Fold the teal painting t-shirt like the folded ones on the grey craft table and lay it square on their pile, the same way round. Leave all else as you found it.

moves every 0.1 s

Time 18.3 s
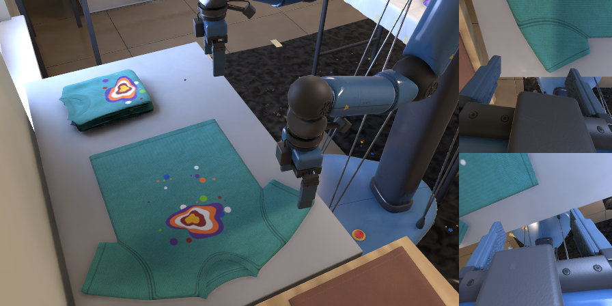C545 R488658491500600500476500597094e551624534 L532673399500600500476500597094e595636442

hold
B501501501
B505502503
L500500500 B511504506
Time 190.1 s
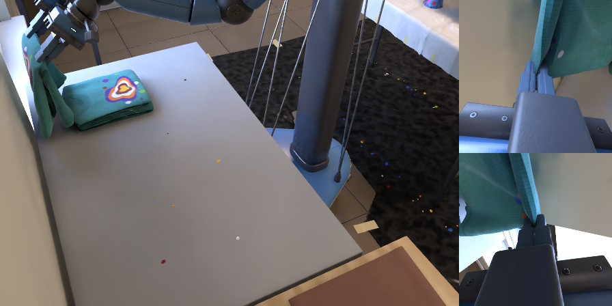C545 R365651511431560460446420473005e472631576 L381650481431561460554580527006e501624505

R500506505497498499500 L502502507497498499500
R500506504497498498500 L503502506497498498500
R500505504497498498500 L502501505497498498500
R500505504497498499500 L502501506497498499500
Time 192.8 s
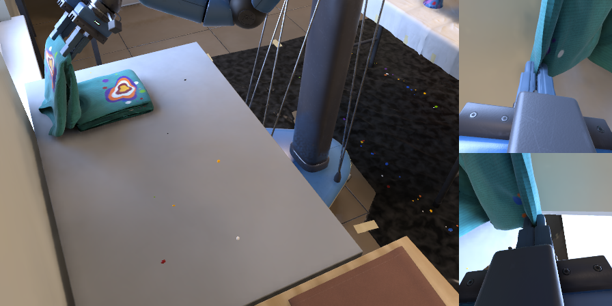C545 R377658521434559453442421481005e484639586 L394653491435560453558579520006e510630510

R514501505500503501500 L512501504500502501500
R515502505500502501500 L512502504500502501500
R515502506500502501500 L512503504500503501500
R514502507500502501500 L512504505501503501500
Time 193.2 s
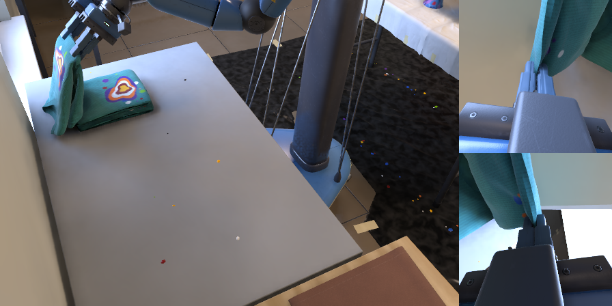C545 R383659523432559455442420482005e490642589 L399654493433559455558579518006e516634510

R514504506501502501500 L512505505501502501500
R514504505501502501500 L512505505500502501500
R513504505500502501500 L512506504500502501500
R512505505500502501500 L511505504
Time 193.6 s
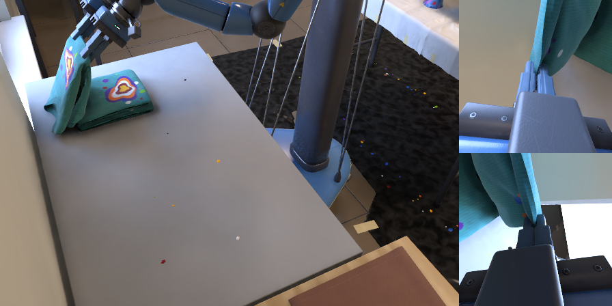C545 R390661526430558458443420483005e496643591 L405657495431559458558580517006e523637510

R511504505501501502500 L511505504501501501500
R511505505 L511506504501500502500
R511505504 L510507504
R510505504501500501500 L510508504500500501500
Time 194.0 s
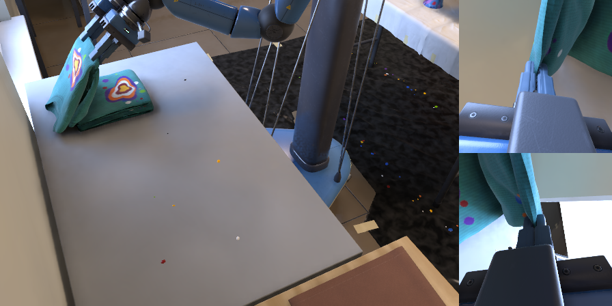C545 R395664528429558459444419482005e502645594 L409660497429558459556581518006e528640510

R510506505 L510507504501501501500
R510507504500500501500 L510507504
R509506503500501502500 L509508504501500501500
R508506504501501501500 L509509503
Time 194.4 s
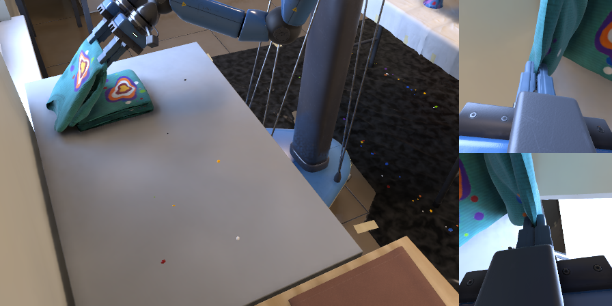C545 R399667530428557461446418482005e506645597 L413664499429558461555581519006e533642509

R506505503501500501500 L507507502500500501500
R504505502 L505504502500500501500
hold
L500500500
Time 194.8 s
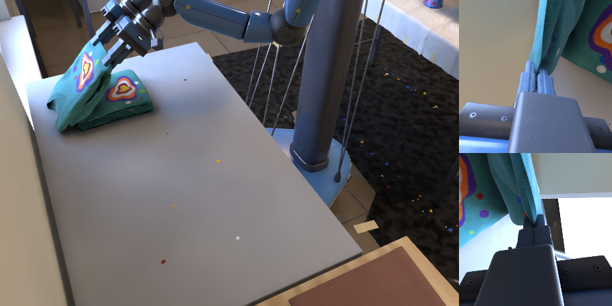C545 R400668530428557461446418481005e508646598 L415665499428557461555582519006e536642509

hold
hold
hold
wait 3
R502499501 L502500501
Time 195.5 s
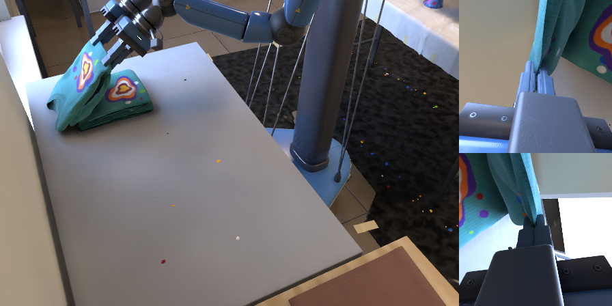C545 R400668530428557461446418481005e508646598 L415665499428557461555582519006e535642509

R504500502 L504500502500500501500
R507501502500500501500 L507501503
R508501503500500502500 L508502504501500501500
R508501504 L509503504501499502500
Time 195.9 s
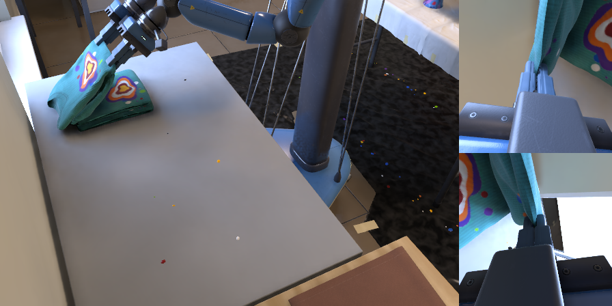C545 R403669531427556461447417481005e510646600 L418666501427557461553582520006e538643509

R508501503500499501500 L508503503
R508502503 L507504503500500502500
R507503503500500501500 L508505503
R507503503500500502500 L508505503500500501500
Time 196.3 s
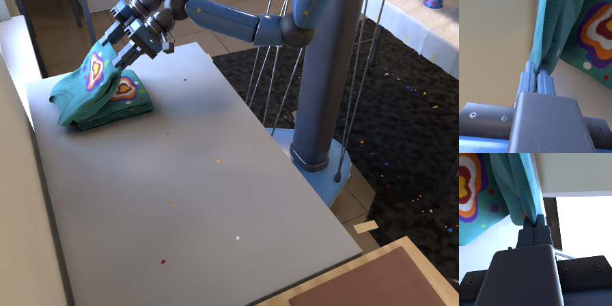C545 R406670533426555461449417480005e514646602 L421668502426555461551583521006e542644509

R508503503 L507505504500500502500
R508504503500500502500 L508506504
R507505503 L508506503500499502500
R507507504500499502500 L507507503
